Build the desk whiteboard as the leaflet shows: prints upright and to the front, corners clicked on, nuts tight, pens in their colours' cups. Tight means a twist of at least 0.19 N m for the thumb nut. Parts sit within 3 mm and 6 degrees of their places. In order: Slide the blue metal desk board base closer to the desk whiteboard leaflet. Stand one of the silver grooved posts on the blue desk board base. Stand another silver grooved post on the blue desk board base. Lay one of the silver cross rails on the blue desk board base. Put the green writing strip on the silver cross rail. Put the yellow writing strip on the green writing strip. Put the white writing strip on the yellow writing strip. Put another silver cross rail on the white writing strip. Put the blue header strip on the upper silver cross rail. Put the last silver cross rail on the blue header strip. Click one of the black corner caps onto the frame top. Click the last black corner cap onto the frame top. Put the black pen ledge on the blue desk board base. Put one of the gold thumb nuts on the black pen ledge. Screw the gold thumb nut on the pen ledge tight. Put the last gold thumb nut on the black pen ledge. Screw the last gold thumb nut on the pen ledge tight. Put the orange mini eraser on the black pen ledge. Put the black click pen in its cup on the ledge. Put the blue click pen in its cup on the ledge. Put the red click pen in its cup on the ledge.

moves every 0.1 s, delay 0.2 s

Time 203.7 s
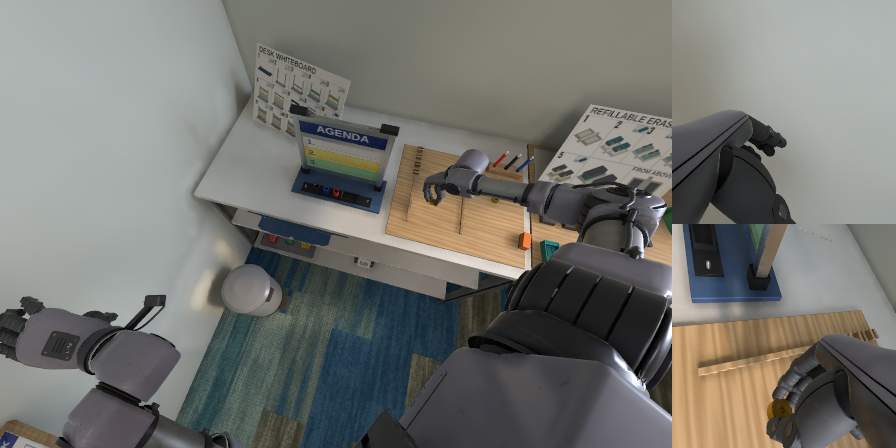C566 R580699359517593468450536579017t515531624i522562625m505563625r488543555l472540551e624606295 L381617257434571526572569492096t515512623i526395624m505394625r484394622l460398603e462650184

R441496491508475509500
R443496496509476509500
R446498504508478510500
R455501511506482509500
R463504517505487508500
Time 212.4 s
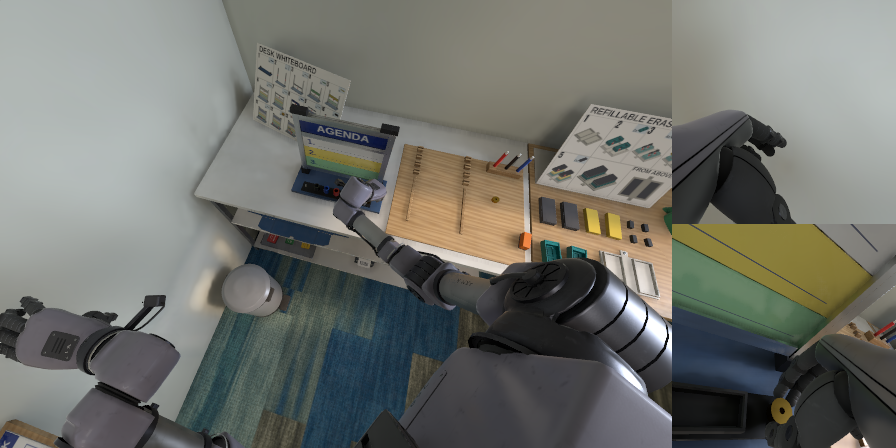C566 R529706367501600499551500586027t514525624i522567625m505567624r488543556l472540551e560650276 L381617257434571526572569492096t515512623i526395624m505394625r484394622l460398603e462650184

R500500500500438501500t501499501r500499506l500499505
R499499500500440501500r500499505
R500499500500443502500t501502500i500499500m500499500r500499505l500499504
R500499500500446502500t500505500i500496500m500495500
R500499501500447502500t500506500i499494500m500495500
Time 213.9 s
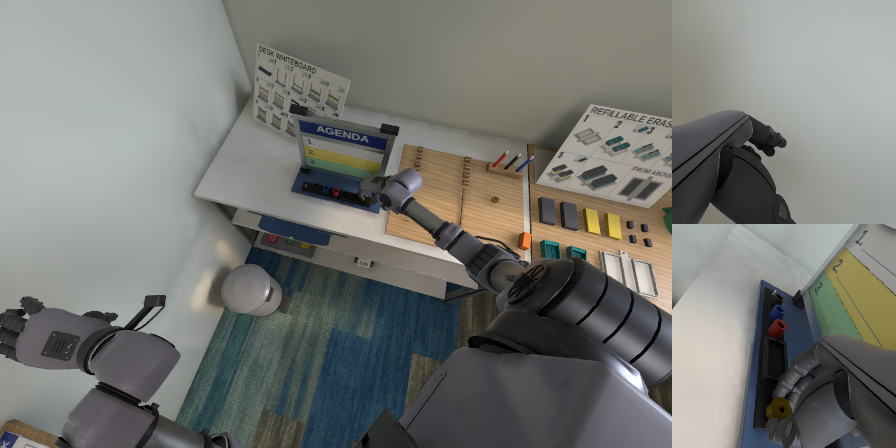C566 R529707366500600499429501571017t514530624i522563625m505562624r489540562l473538557e590641284 L381617257434571526572569492096t515512623i526395624m505394625r484394622l460398603e462650184

R500500502501560500500t503518494i499491497m500493497l500500498
R500500502501561499500t503516495m500494498r500501497l500501498
R500499501501562499500i499492498l500501498
R500499501500561499500m500495498l500501498
R500500501500561499500r500501499l500501498
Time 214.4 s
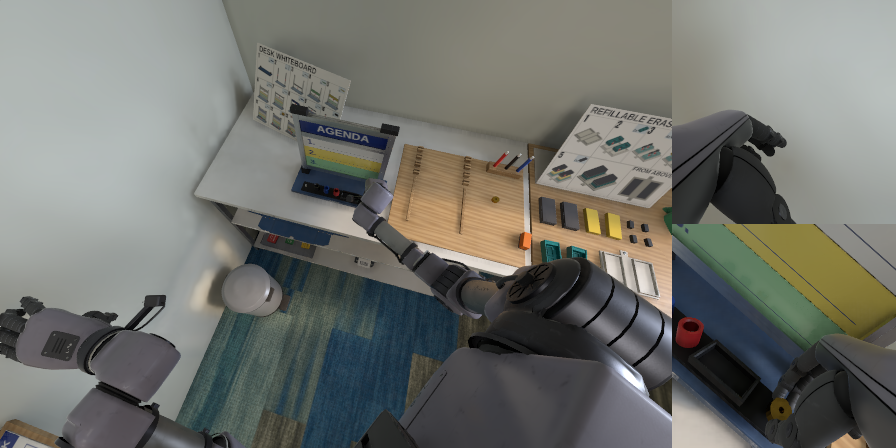C566 R529707366499600500537501593018t515529624i522562625m505562624r488541557l473538553e565650275 L381617257434571526571569492096t515512623i526395624m505394625r484394622l460398603e462650184

R500500501500562499500t502516496
R501499501500562499500
R501499500499547498500
R500499500499529498500t503514496i499494498m500495498r500501500l500501500
R500499500500513499500t502506498i500497499m500498499
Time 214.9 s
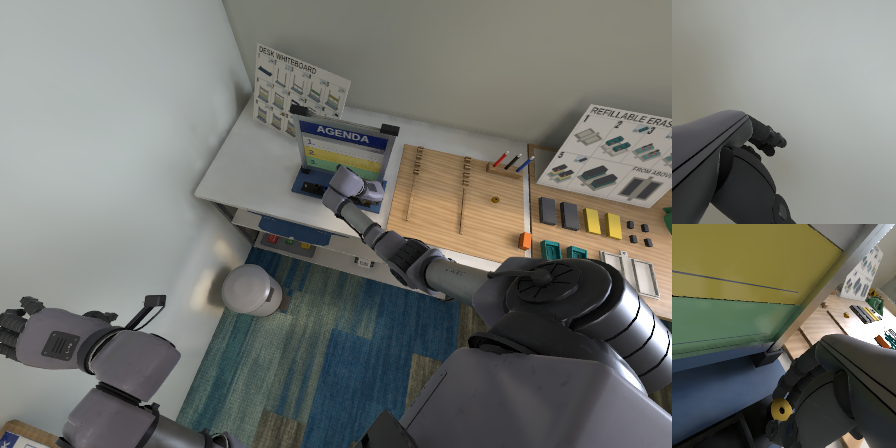C566 R529707366499600501598501521018t514529624i522562625m505562624r488542556l472539551e544644287 L381617257434571526571569492096t515512623i526395624m505394625r484394622l460398603e462650184

R501499500500505500500t500499500i500500499m500499500r500499500l500499500
Ri500501500m500501500r500499500l500499500
hold
Rt501500500m500501500
R500500500t500499500i500502500m500502500
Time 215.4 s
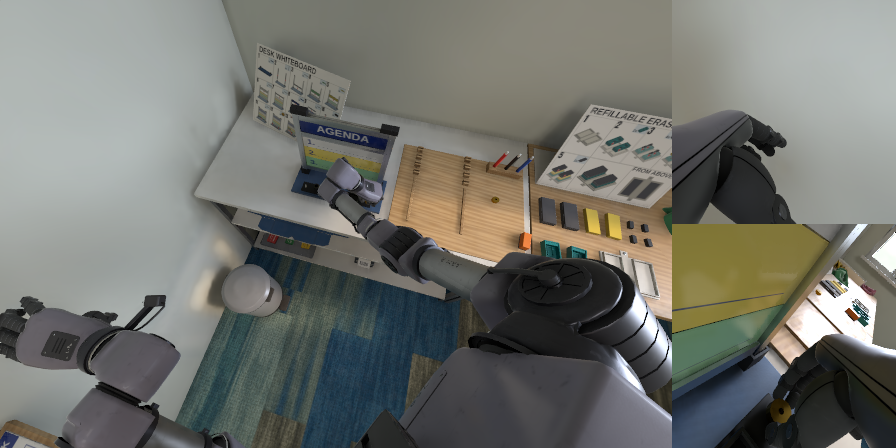C566 R529706366500600500600500503022t513527625i522564625m505564625r488542556l472539551e539639294 L381617257434571526572569492096t515512623i526395624m505394625r484394622l460398603e462650184

Rt501495500i501506500m500506500r500500502l500500501
Rt501494499i501507500m500506500r500499505l500499504
Rt501497499r500499505l500499506
Rt501500500r500499506l500499505
R499500500500491500500m500501500r500499505l500499504
R499500500500468500500
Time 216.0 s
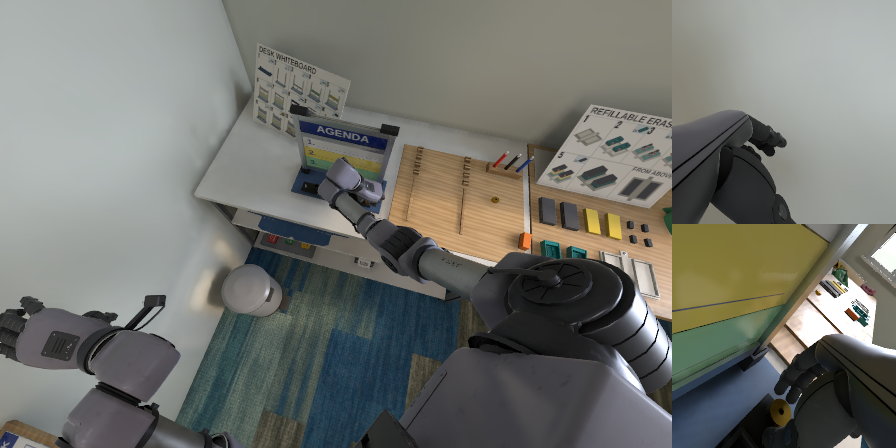C566 R529706366500600500600500503034t515522624i523571625m505570625r489541562l473538557e539639294 L381617257434571526572569492096t515512623i526395624m505394625r484394622l460398603e462650184

R500501499499448500500r500500502l500500502
R501502498499440500500r500500501
R500500500500439500500
R500499500501439501500
R500500500501439501500
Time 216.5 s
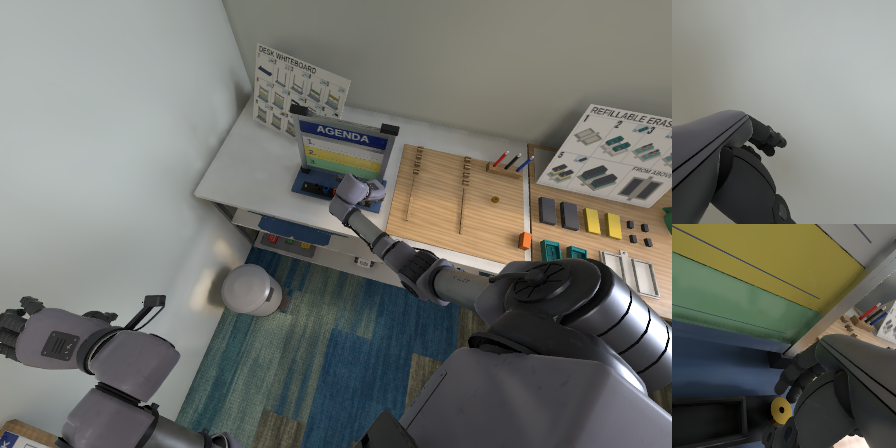C566 R529707366500600498571501570033t515523624i523571625m505570625r489540566l473538559e551647281 L381617257434571526572569492096t515512623i526395624m505394625r484394622l460398603e462650184

R501500499501439501500
R500499500500439501500
R500499500500441502500
R499499501500443502500t500502500i500498500m500499501
R500499501500447502500t500505500i500495500m500496501
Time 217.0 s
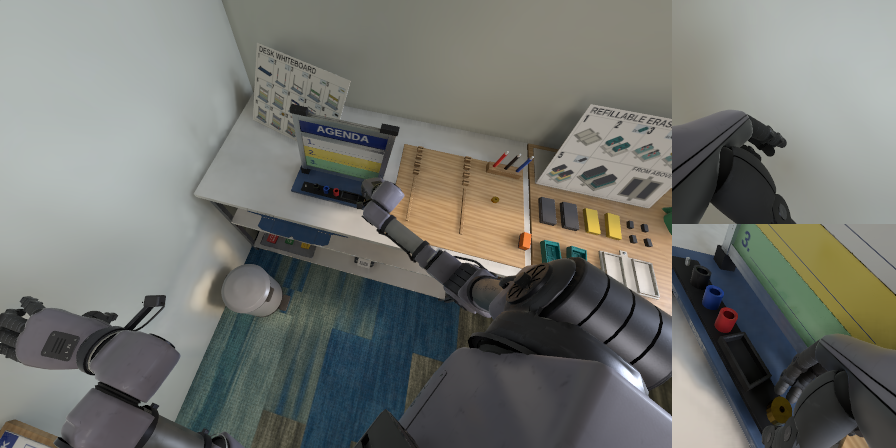C566 R529707366501600499459501591033t515523624i523571625m505571625r489540566l473538559e582646277 L381617257434571526572569492096t515512623i526395624m505394625r484394622l460398603e462650184

R500498500499449501500t500505500
R500498500499460501500t500505500i500495500m500494500
R499498501499475502500t500504500i500495500m500494500
R499499500499488502500t500505499i500498500m500497499
Rt501517495i500494498m500494497r500500498l500500498
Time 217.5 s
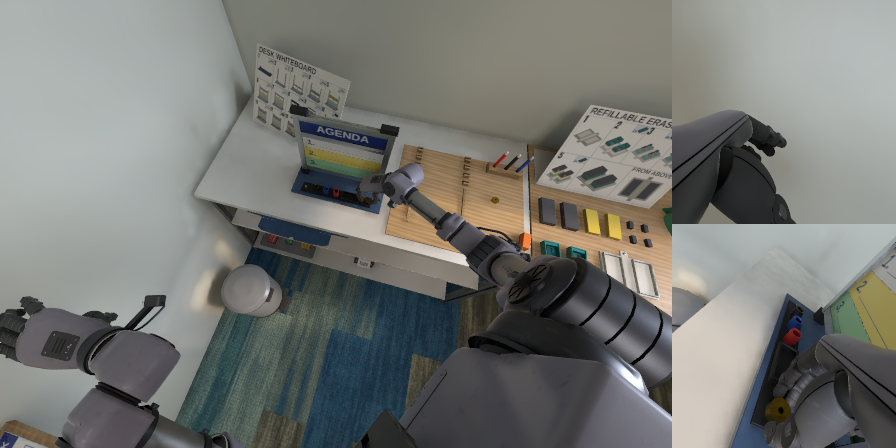C566 R529707366501600500407501537022t515527625i522565625m505564626r489540566l473538559e590638291 L381617257434571526572569492096t515512623i526395624m505394625r484394622l460398603e462650184

R500500501500513500500t501520493i499493497m500493496r500500497
R499500501500534500500t501520493i499492497m500492496l500500497
R499500501500547500500t502522492i499490497m500492496r500500497
R499499501500552500500t503524491i499489496m500490495r500500497l500500498
R499499501501555500500t503524491l500500498
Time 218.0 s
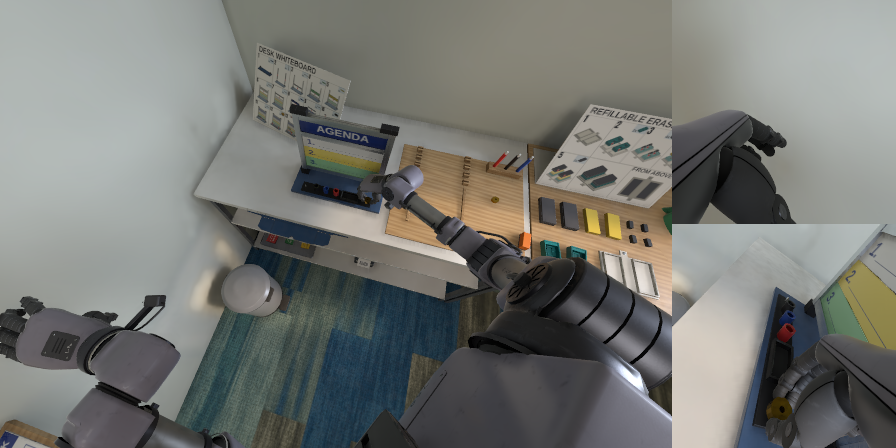C566 R529707366500600499426501567018t515530624i522563625m505563624r489540563l473538557e589642284 L381618257434571526572569492096t515512623i526395624m505394625r484394622l460398603e462650184

R499499502501558499500m500490496r500500497l500500498
R499499502501560499500l500500498
R500499502501561499500
R500499502501562499500t503523492r500501498l500501498
R501499501501562498500
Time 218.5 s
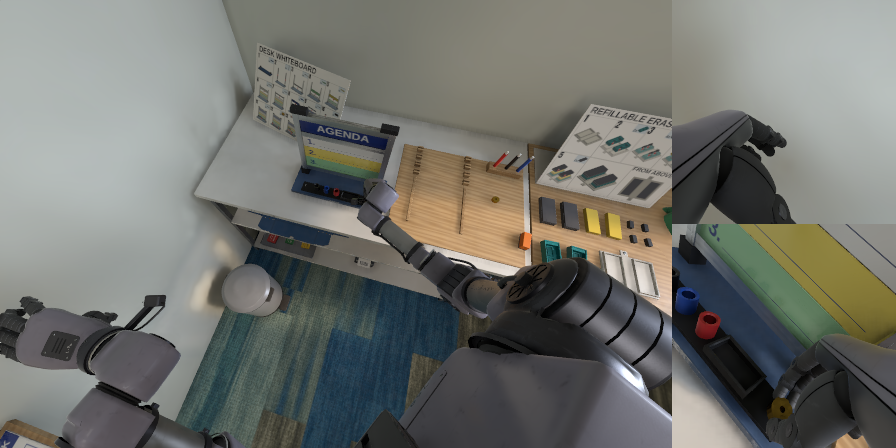C566 R529707366499600498511502599017t515531624i522563624m505563624r489540559l473538554e574649274 L381617257434571526571569492096t515512623i526395624m505394625r484394622l460398603e462650184

R501499501501562498500t504522492i499490497m500491496l500501498
R501499501500561498500t504521492i499491497r500501499l500501499
R501499500500558499500l500501499
R501498500500542499500t503521493m500492497r500501499l500501499
R501498500500523499500t502516495i499493498m500493498
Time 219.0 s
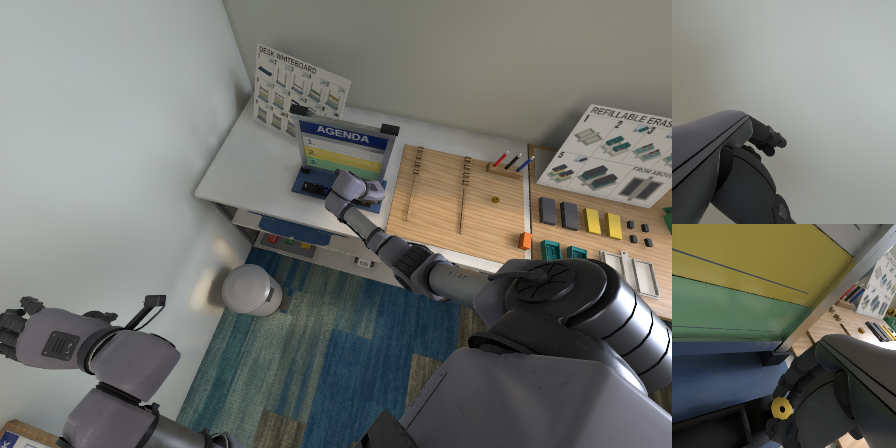C566 R529707366499600500597501526017t515531624i522563624m505563624r488542557l472539551e543643289 L381617257434571526571569492096t515512623i526395624m505394625r484394622l460398603e462650184

R501499500499511499500t501505499i500497499m500498499
R501499500499500499500t500499500i500501500m500500499r500499501l500499501
R501499500500476500500m500501500
R500500500500453500500i500501500m500501500
R500501499500442500500t500500499i500501500
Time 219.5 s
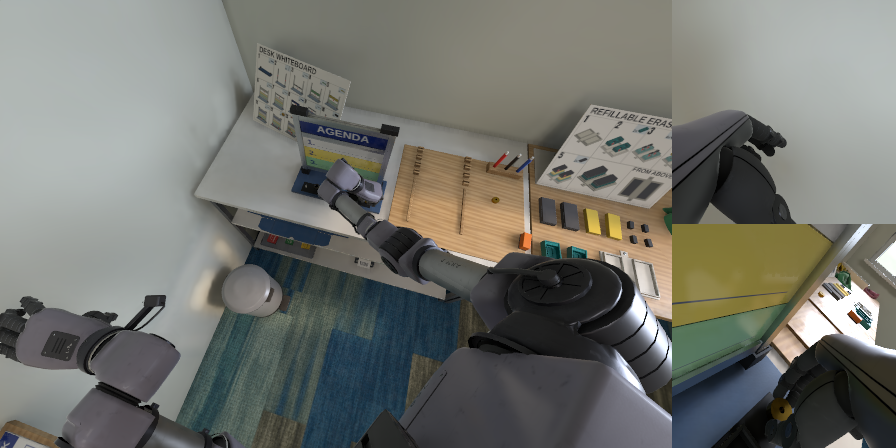C566 R529707366500600500599500510021t515528624i522564625m505564624r488542556l472539551e539640293 L381617257434571526572569492096t515512623i526395624m505394625r484394622l460398603e462650184

R500501499500440500500t499498500i500503500m500503500
R501500500500439500500t500494500i500505500m500505500r500500502l500500502
R500499500501439501500t500494500i500505500m500505500r500499505l500499505
R500499500501438501500t500496501i500503501r500499506
R500500500500439501500t500499501m500502501r500499506l500499505
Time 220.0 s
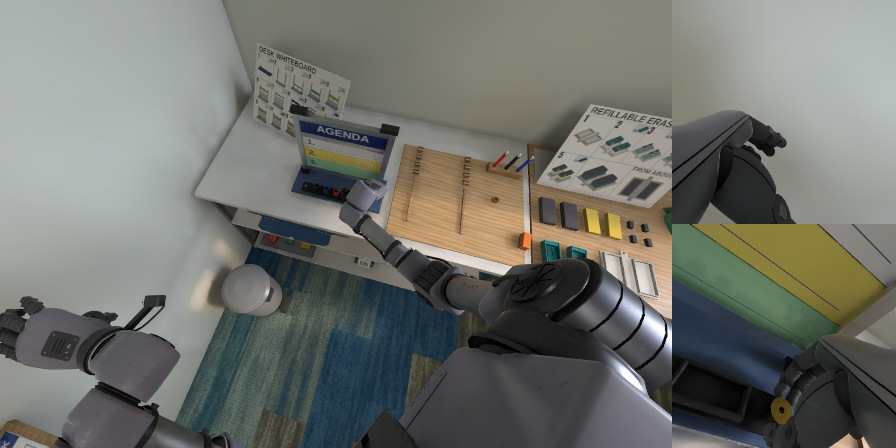C566 R529707366501600499530501595031t515523624i522569625m505569625r488541559l473539554e566650274 L381617257434571526572569492096t515512623i526395624m505394625r484394622l460398603e462650184

R500500500500441502500r500500504
R500499500500443502500t500503500i500499500r500500503l500500503
R500499500500446502500t500506500i500496500m500496500
R499499501499447501500t500507500i499494500m500495500
R499498501499457501500t500506500m500495500
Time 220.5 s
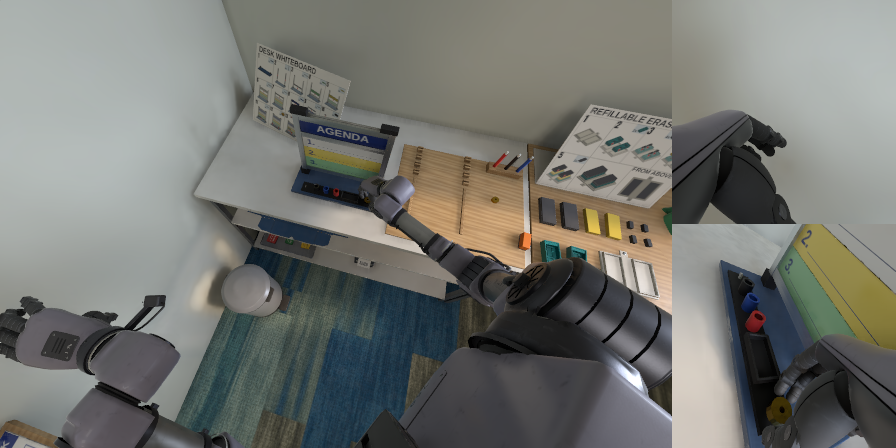C566 R529707366501600500431501572031t515524625i522569626m505570626r489540566l473538560e588643282 L381617257434571526572569492096t515512623i526395624m505394625r484394622l460398603e462650184

R499498501499472502500t500502500i500495500m500495500
R500499500499485502500t500504498i500498499m500499499
Rt500512496i500495498m500496498r500500498l500500498
R500500501499508500500t501519494i499493497m500494497r500500497
R499500501500528500500t502525491i499488496m500490496l500500497
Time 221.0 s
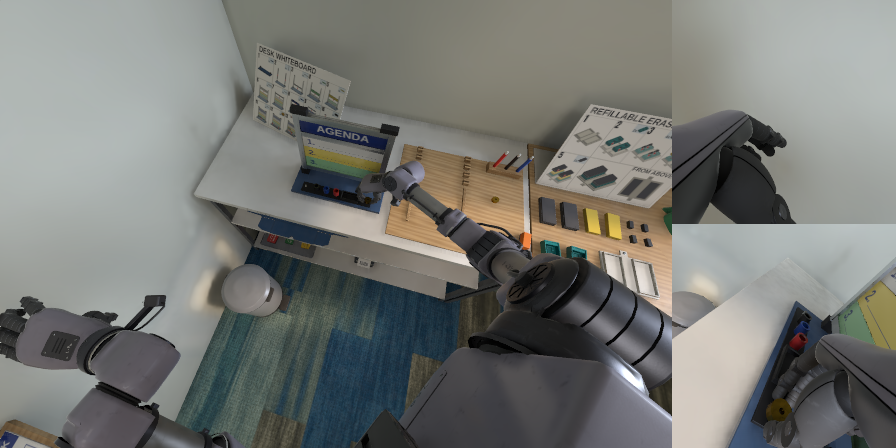C566 R529707366500600500406500533021t516528625i522564625m505565625r489540566l473538560e590638291 L381617257434571526572569492096t515512623i526395624m505394625r484394622l460398603e462650184

R499499501500544500500t503531488i499485495m500488495r500500497
R499499501500552500500i499485495r500500497l500500498
R499499502501553500500t504529489l500500498
R499499502501556500500t504527489i499486495r500500497l500500498
R500499502501558499500t504525491i499488496m500491496l500500498
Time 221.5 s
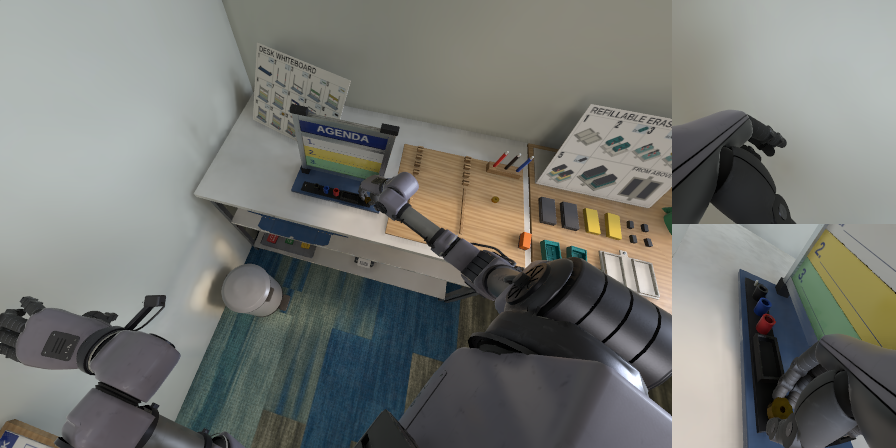C566 R529707366500600498445501583017t514531624i522563625m505563624r489540561l473538556e588643281 L381617257434571526572569492096t515512623i526395624m505394625r484394622l460398603e462650184

R500499502501561499500t504522493i499489497m500492497r500501497l500501498
R500499502501562499500t503519493i499490497m500493497l500501498
R501499501501561498500t503518494i499491497r500501498l500501498
R501499501500562498500t503516495i499492497m500494498r500501498l500501498
R501499501500562499500r500501499
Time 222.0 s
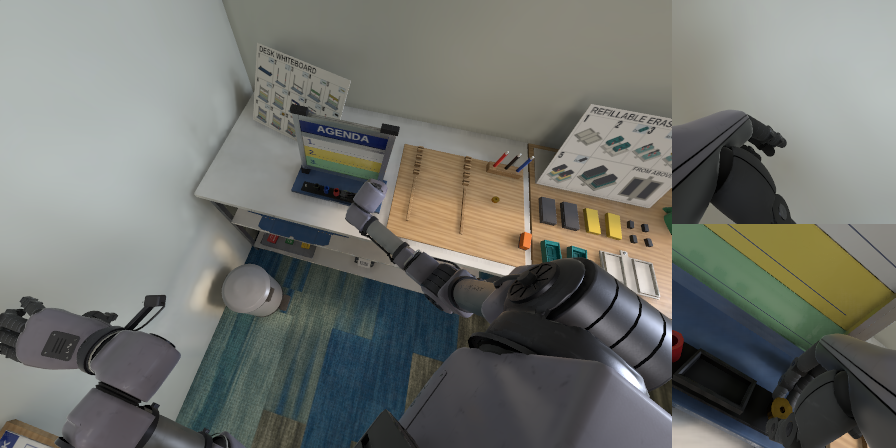C566 R529707366499600499546501589018t515530624i522563625m505563624r488541557l473539553e565650275 L381617257434571526571569492096t515512623i526395624m505394625r484394622l460398603e462650184

R501499500500561499500t503518494i499491497r500502499l500501499
R501499500499547498500t503519494
R501499500499529498500t503517495
R501499499500513499500t501508498i500496499m500497499r500499500
Rt500499500i500500499m500500499
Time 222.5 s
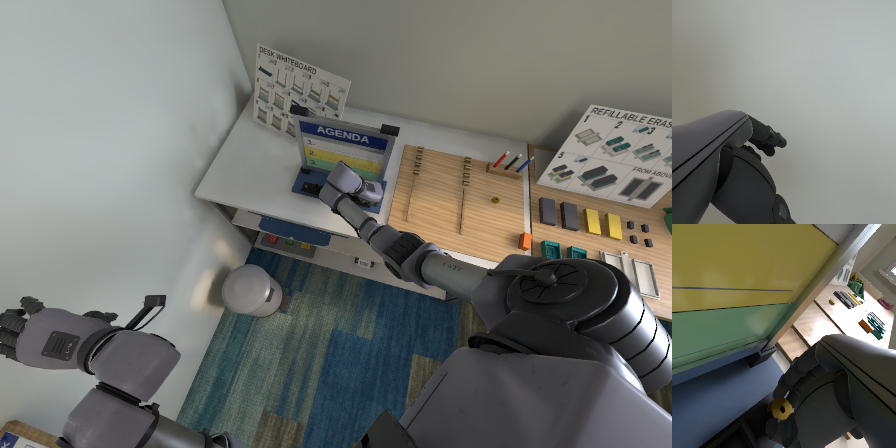C566 R529707366500600500600500508018t515530624i522563625m505563625r488543556l472540551e539640293 L381617257434571526571569492096t515512623i526395624m505394625r484394622l460398603e462650184

R501499500499484500500i500501500m500501500
R500500500499459500500
R500501499500444500500t500500499i500501500m500501500
R500501499500440500500t500499500i500502500m500502500
R500500500500439500500t500494500i501505500m500505500r500499502l500499501
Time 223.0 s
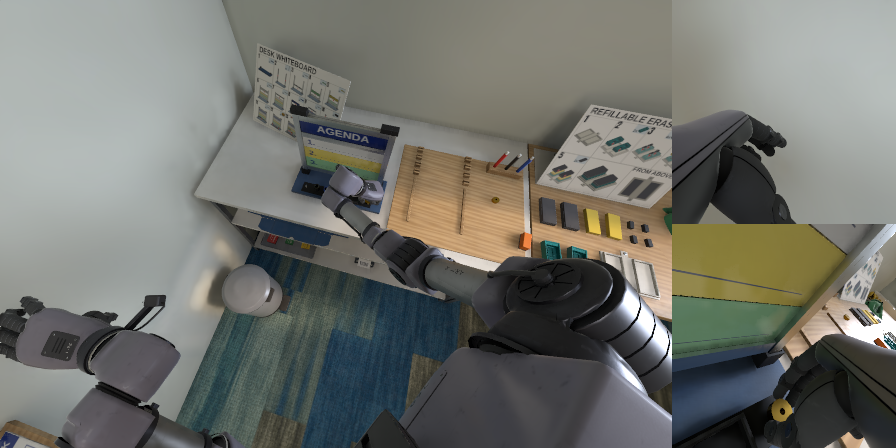C566 R529707366500600499591501541022t515528624i522564625m505565625r488542556l472540551e544644288 L381617257434571526572569492096t515512623i526395624m505394625r484394622l460398603e462650184

R500499500501438501500t500494500i501506500m500505500r500499505l500499504
R501500499501438501500t500496500i500504500r500498507l501498506
R500500500500439501500t500499500r500498506l500498506
R499499501500440502500i500500501m500501501r500499505l500499504
R499498501500442502500
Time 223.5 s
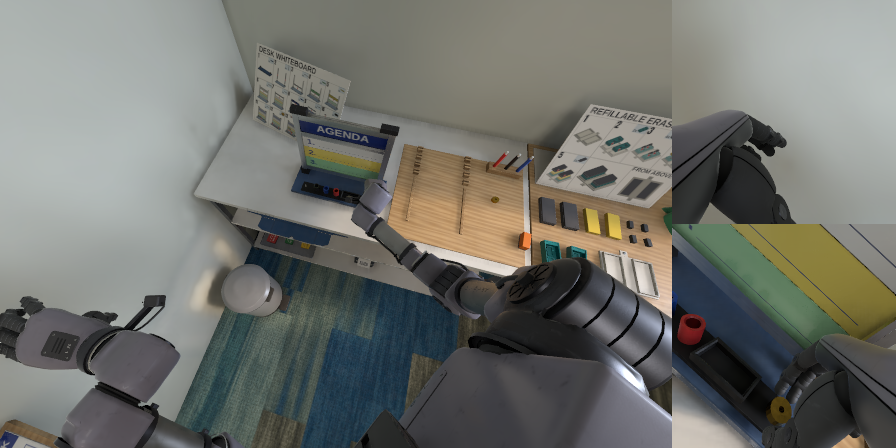C566 R529707366502600499504501600033t515522624i523570625m505570625r489540561l473538556e569650274 L381618257435571526572569492096t515512623i526395624m505394625r484394622l460398603e462650184

R501499500500444502500t500504500i500498500m500498500r500501502l500500502
R500499500500447502500t500505500i500495500m500495500l500500501
R500499500499452502500i499494500m500495500r500500501
R499498500499466501500t500504500m500495500
R499498500499481501500t500504500i500495500m500495500
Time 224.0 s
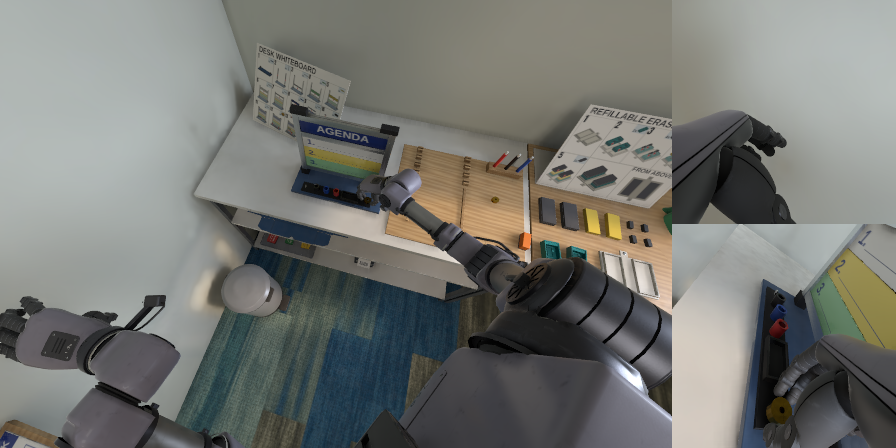C566 R529707366501600500413501549025t515527624i522567626m505567625r489540566l473538559e590640287 L381617257434571526572569492096t515512623i526395624m505394625r484394622l460398603e462650184

R499499500499492501500t500503499i500497499m500498499
R500500501500497501500t501515495i499493497m500494497r500500498l500500498
Rt502523492i499490496m500491495r500500497
Rt502524492i499489496m500491496l500500497
Rt502528489i499486495m500488495r500500497
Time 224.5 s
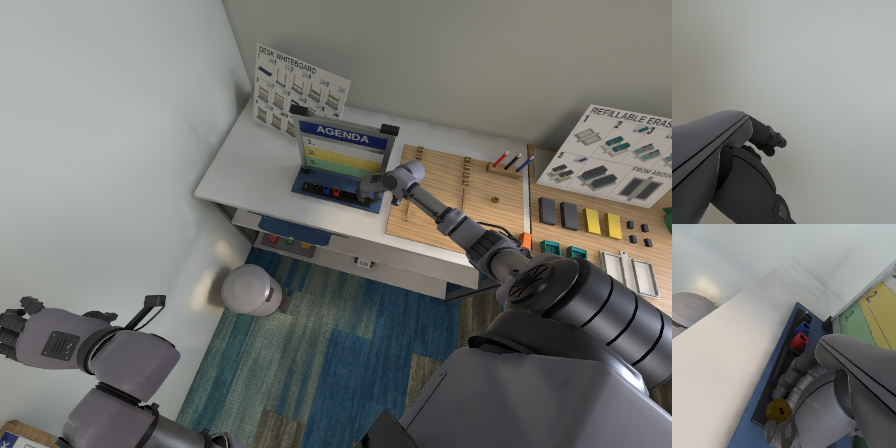C566 R529707366500600500405500533019t516529624i522563625m505563624r489540565l473538558e590638292 L381617257434571526572569492096t515512623i526395624m505394625r484394622l460398603e462650184

Rt503530488i499485495r500500497l500500498
R499499501500504500500m500488495l500500498
R499499501500522500500t503528489i499486495r500500497l500500498
R499500501500541500500t502525491i499487496m500490496l500500498
R499500501500551500500t502523491i499489496m500492496r500501497l500501498
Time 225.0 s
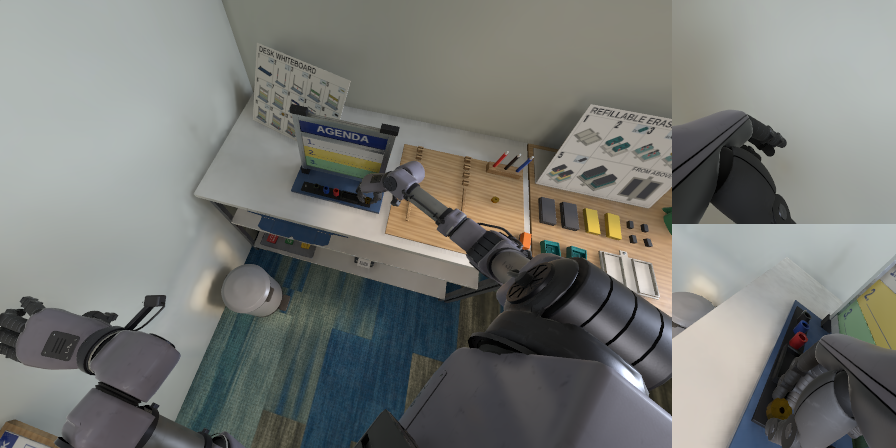C566 R529707366500600500407500538017t515530624i522562625m505562624r489540561l473538555e590638291 L381617257434571526572569492096t515512623i526395624m505394625r484394622l460398603e462650184

R500499501501552500500t503521493i499490497m500492497l500501498
R500499501501555499500t503519494i499491497m500493497r500501498l500501498
R500500502501558499500r500501499
R500500502501561499500t503518494m500493497r500501499l500501499
R501499501501562499500t503518494i499492497r500501499
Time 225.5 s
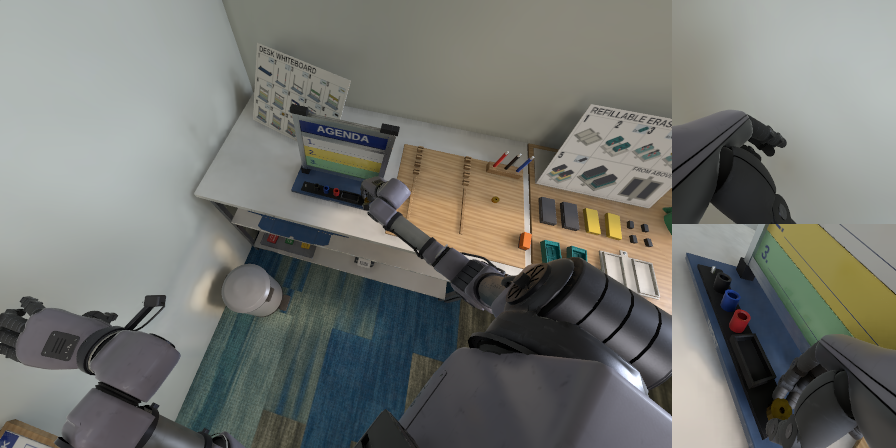C566 R529707366499600499486501599018t514529624i522562625m505562624r488541557l473539552e577648275 L381617257434571526572569492096t515512623i526395624m505394625r484394622l460398603e462650184

R501499501501562499500r500501499l500501499
R501500500500561498500
R501499500500562498500t503520493i499490497
R501499500500561498500
R501499499500552498500t503521493m500492497
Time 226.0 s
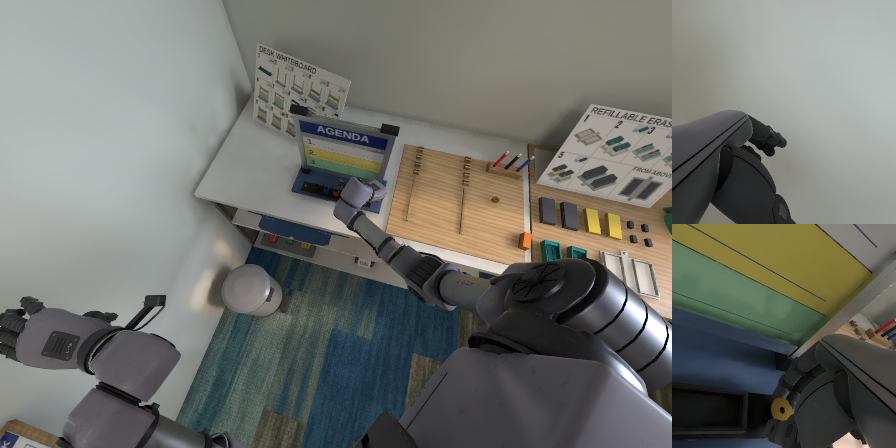C566 R529707366499600500583501556018t515530624i522562625m505563624r488543556l472540551e550647282 L381617257434571526571569492096t515512623i526395624m505394625r484394622l460398603e462650184

R501499499499533499500
R501499499499517499500t502512497i500494498m500495498
R501499499500507499500t500501500i500499500m500499500
R501499499500491500500t500499500i500501500m500501500
R500500500499466500500
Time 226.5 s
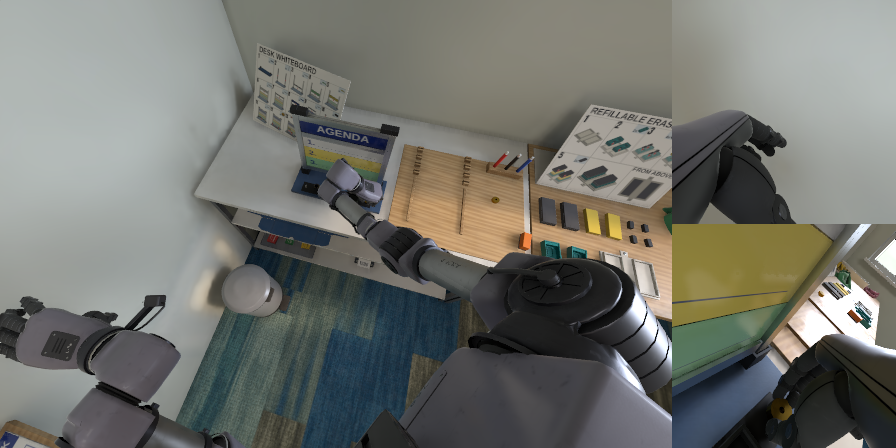C566 R529707366500600500600500505019t515529624i522563625m505563624r488543556l472540551e539640293 L381617257434571526571569492096t515512623i526395624m505394625r484394622l460398603e462650184

R500501500499447500500t500500499m500501499
R500501499500440500500t500500499i500501500m500501500
R500500499501439501500t500496500i500505500m500505500
R500499500501439501500t500495501i501507500m500505501r500498504l500499504
R500499500501438501500r500497506l501498505
